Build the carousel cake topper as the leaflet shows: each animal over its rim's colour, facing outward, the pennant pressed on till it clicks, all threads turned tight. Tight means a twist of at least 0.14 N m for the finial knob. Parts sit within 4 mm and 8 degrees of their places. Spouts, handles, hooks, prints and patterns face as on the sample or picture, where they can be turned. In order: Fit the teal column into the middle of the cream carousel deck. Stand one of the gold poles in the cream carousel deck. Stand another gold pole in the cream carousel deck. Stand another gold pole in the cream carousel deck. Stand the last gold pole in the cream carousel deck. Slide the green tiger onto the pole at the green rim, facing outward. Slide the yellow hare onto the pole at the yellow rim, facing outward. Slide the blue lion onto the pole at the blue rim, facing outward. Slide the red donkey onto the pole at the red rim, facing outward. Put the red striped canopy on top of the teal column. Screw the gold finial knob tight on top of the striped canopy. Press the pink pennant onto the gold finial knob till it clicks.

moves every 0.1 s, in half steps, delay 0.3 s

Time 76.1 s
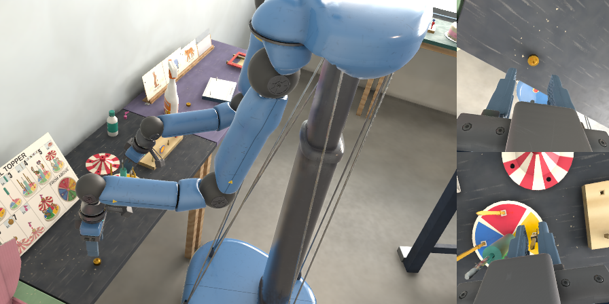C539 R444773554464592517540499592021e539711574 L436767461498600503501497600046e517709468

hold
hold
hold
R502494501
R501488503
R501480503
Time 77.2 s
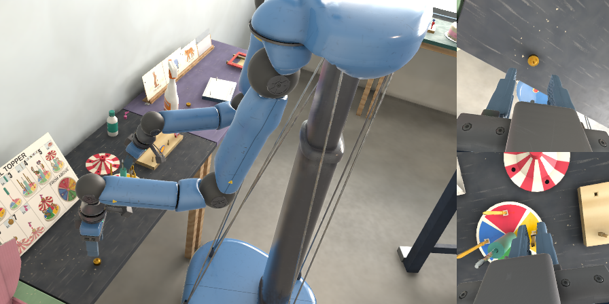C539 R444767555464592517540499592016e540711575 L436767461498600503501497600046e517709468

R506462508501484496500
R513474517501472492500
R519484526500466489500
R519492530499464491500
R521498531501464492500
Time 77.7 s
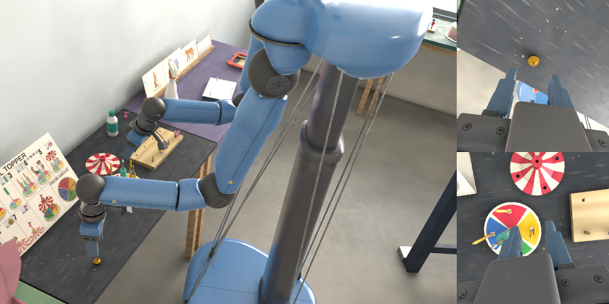C539 R446756557465593513529497596035e541711575 L436767461498600503501497600046e517709468

R521500531500464494500
R523502531500464494500
R523504531499464496500
R521504531498464495500
R520504533497464497500
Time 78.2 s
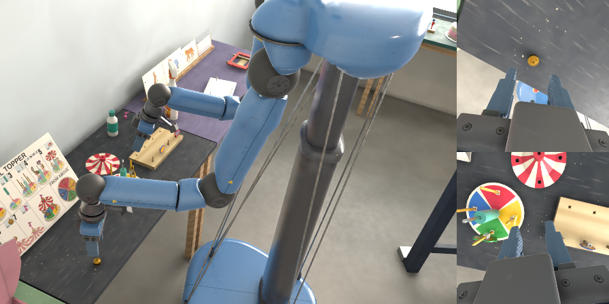C539 R451755565469595501495497600035e547712578 L436767461498600503501497600046e517709468

R520504533499464497500
R521506531499462497500
R521506531498462499500
R521506531496464501500
R521508531496464501500
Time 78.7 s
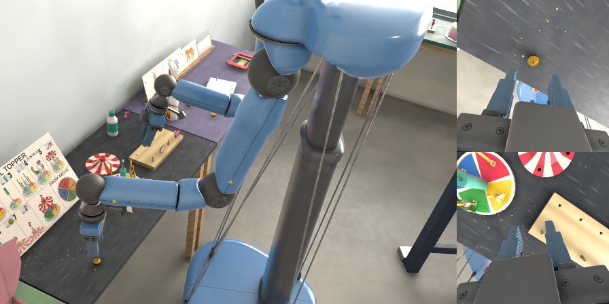C539 R457757574474596489460500592035e552711578 L436767461498600503501497600046e517709468

R521508531497464501500
R522510529497464503500
R522510529494464504500
R522512529494464504500
R520514528496464505500
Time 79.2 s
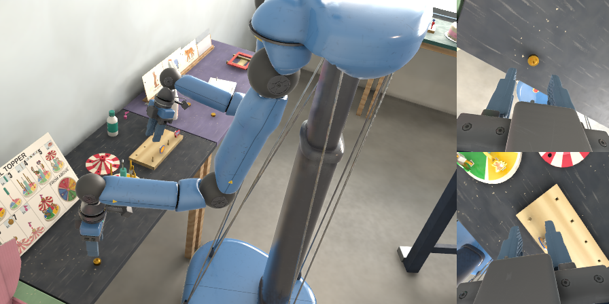C539 R463759582478595477431502573035e553711577 L436767461498600503501497600046e517709468

R517516525495466507500
R514518522495468507500
R510516514496476505500
R504512506499486504500
R502506501499492502500
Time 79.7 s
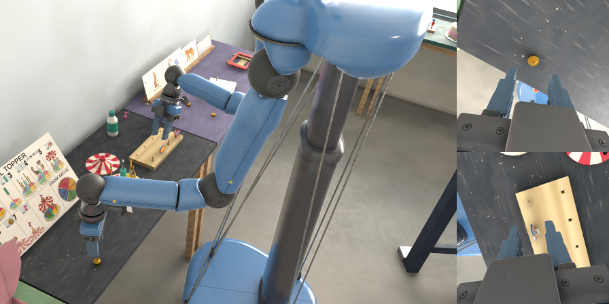C539 R468763590483592465411501546035e551711577 L436767461498600503501497600046e517709468

R502502501500498500500
hold
R500500500
R500502500
R498516495
R497532490
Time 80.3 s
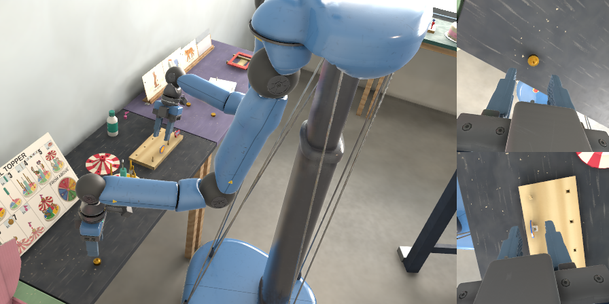C539 R469765590484592463408500540035e550711577 L436767461498600503501497600046e517709468

R497538490
R498538493
R499530497
R500520500500502500473
R500510500
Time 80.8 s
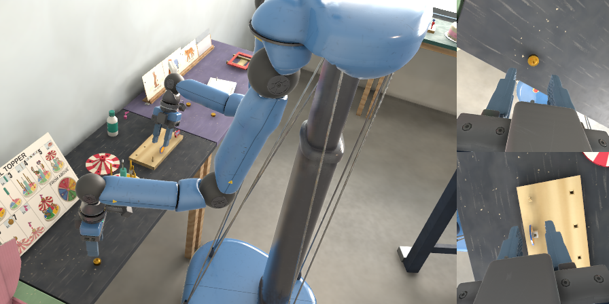C539 R468773589484592463408500540035e550711577 L436767461498600503501497600046e517709468

R502506501
hold
hold
hold
hold
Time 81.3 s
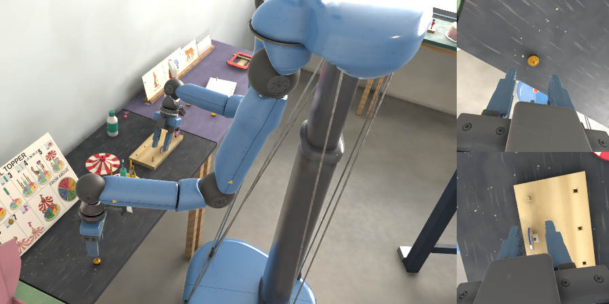C539 R468776589484592463409500541023e550711577 L436767461498600503501497600046e517709468

hold
R500498500500500500496
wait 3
R500480500
R499458497501502498500
R495446490503514497500
R488442481504526495500
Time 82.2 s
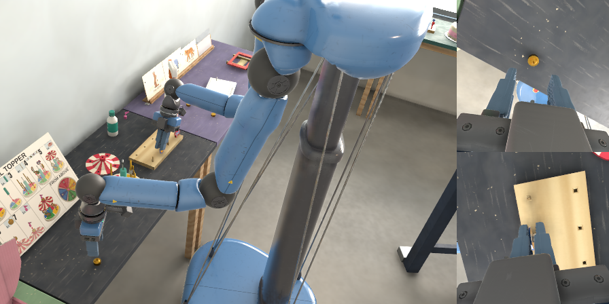C539 R468776589484592463409500540010e550711577 L436767461498600503501497600046e517709468

R481446470505534493500
R475452462505536493500
R473458455504536495500
R470462452504536495500
R469466449503536497500
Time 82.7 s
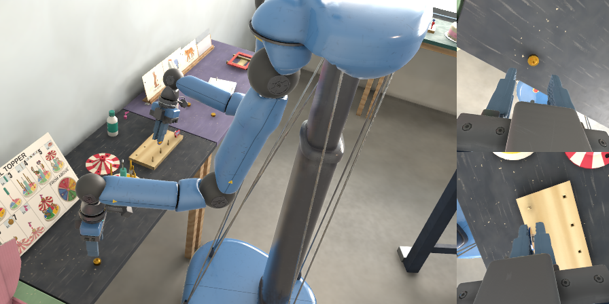C539 R465761584481594471419502559010e552711577 L436767461498600503501497600046e517709468

R470468447503536497500
R470470447503536499500
R468472446503536499500
R466474446503538499500
R468478445502538501500
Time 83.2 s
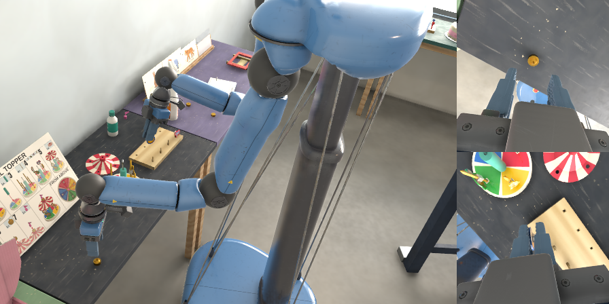C539 R457751570476595482444501583010e548711578 L436767461498600503501497600046e517709468

R468480445501536503500
R467482444501536503500
R467484442501536503500
R467488442501536504500
R467494442500536506500
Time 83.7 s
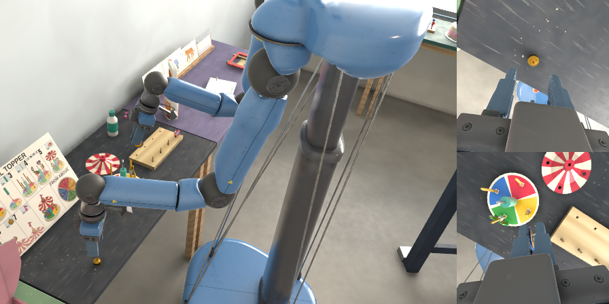C539 R448745554471596494476499597010e538711575 L436767461498600503501497600046e517709468

R467500442500536506500
R467512444500536506500
R469524449499536508500
R477538462499534508500
R485546476499530508500
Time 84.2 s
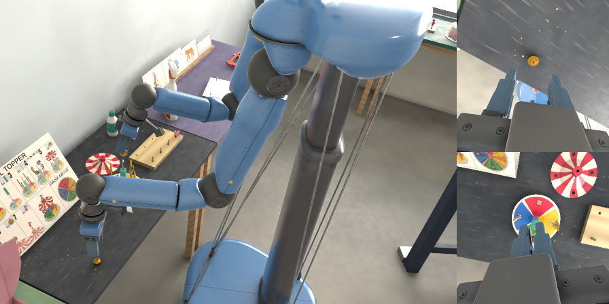C539 R438744538467594506511498599010e527708567 L436767461498600503501497600046e517709468

R493540489499524508500
R499526497500514506500
R502512501499506502500
hold
hold
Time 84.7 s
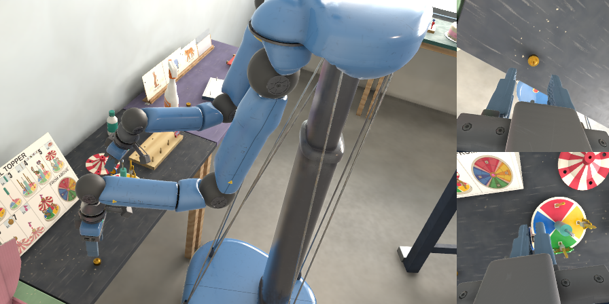C539 R434754530463592516538499593010e523707563 L436767461498600503501497600046e517709468

hold
R502502505
R503506510
R504512508
R502516505499500502500
R501518503
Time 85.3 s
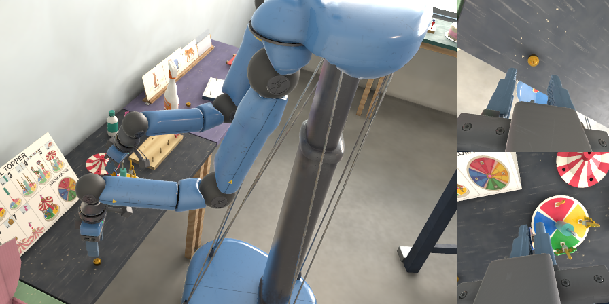C539 R434755531463592516539500592010e524707563 L436767461498600503501497600046e517709468

R500516500
R500510500
hold
hold
hold
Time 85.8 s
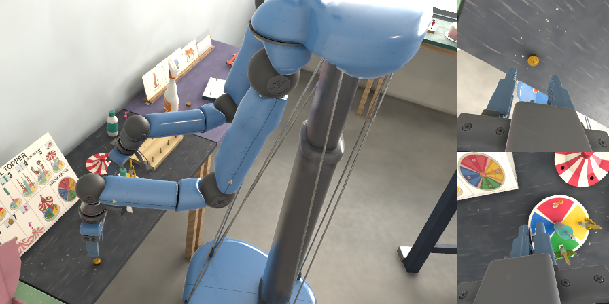C539 R435760532463591516539500592010e525707564 L436767461498600503501497600046e517709468

R502510501
R501524503
R503536503497500501500
R503540503495500502500
R501540503
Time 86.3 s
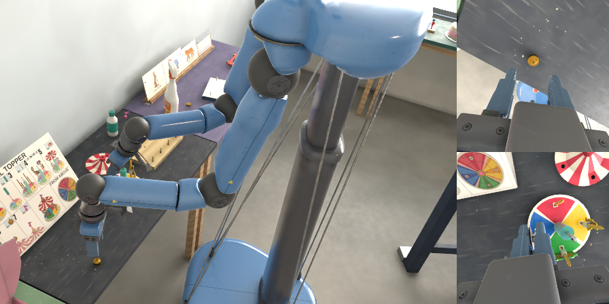C539 R435762532463591516539500592010e525708564 L436767461498600503501497600046e517709468

R500534500
R499526497
R501518498502500501510
R500508500502500501503
R500504500
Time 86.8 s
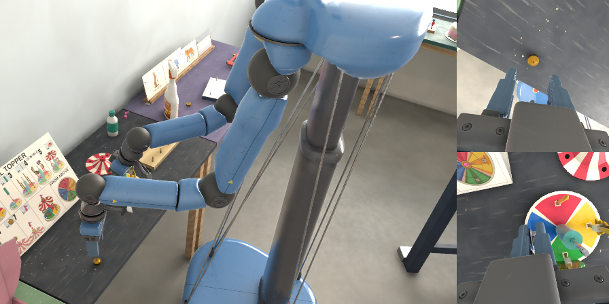C539 R435772533462591514539503592010e526708565 L436767461498600503501497600046e517709468

hold
hold
hold
hold
hold
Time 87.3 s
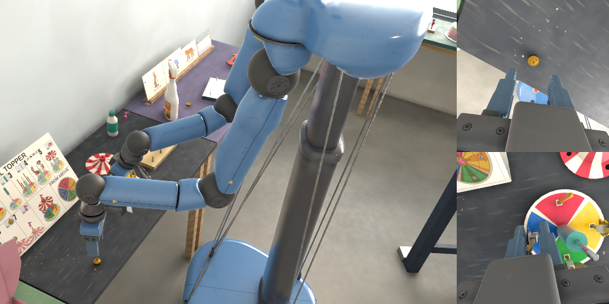C539 R435774532461591515539502592020e525708564 L436767461498600503501497600046e517709468

hold
hold
R500494500
R499486497
R499478497
R499472496500500500521
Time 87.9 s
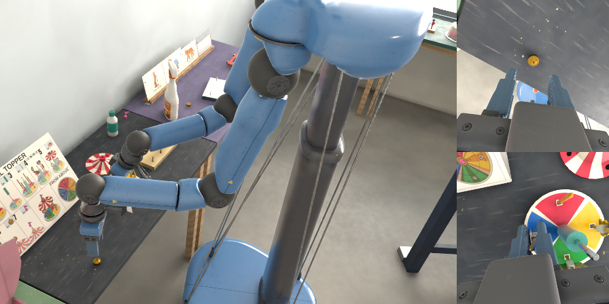C539 R435773532461591515539502592013e525708564 L436767461498600503501497600046e517709468

R501466498
R498458499
R498452499
R500448500499504497500
R504434506497516497500
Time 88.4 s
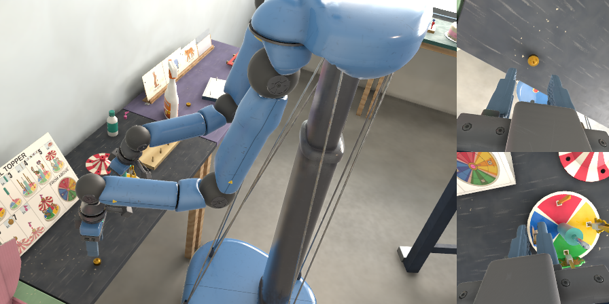C539 R435766532461591515539502592029e526708564 L436767461498600503501497600046e517709468

R509420516493528495500
R519420532494534494500
R525430549494536492500
R535452565494538492500
R541472576496538494500
